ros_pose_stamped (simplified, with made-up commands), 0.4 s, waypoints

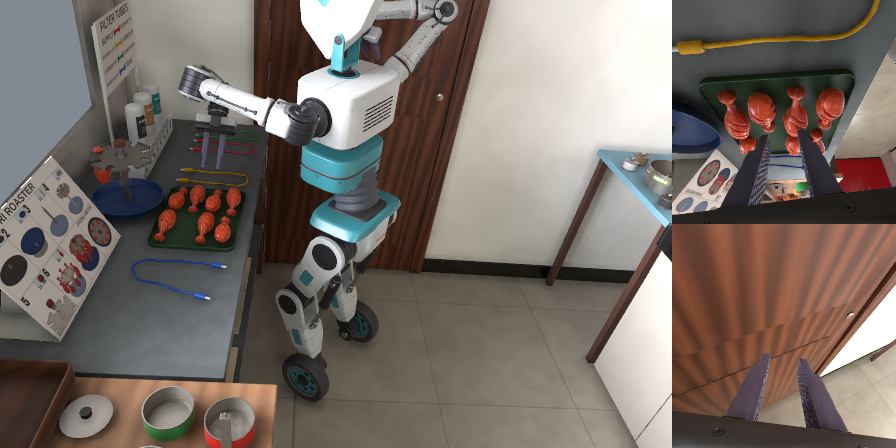R 219 -446 1199, 5 -70 -71, -100 -6 -1, 36. L 384 257 934, -37 59 -72, -79 -60 -8, 35. Base. Camera -715 1309 1793, 41 -71 -58, -83 -55 10
right_pose: {position: {x: 0.2187, y: -0.4459, z: 1.1989}, orientation: {x: 0.672, y: -0.634, z: 0.280, w: 0.260}}
right_gripper: {position: 0.0358}
left_pose: {position: {x: 0.3843, y: 0.2567, z: 0.9341}, orientation: {x: -0.837, y: 0.399, z: 0.317, w: 0.199}}
left_gripper: {position: 0.0353}
base: {forward: 0.0000, left: 0.0000, turn_left: 0.000}

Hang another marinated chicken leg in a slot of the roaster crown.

left_pose: {position: {x: 0.3592, y: 0.2517, z: 0.9097}, orientation: {x: -0.799, y: 0.438, z: 0.363, w: 0.198}}
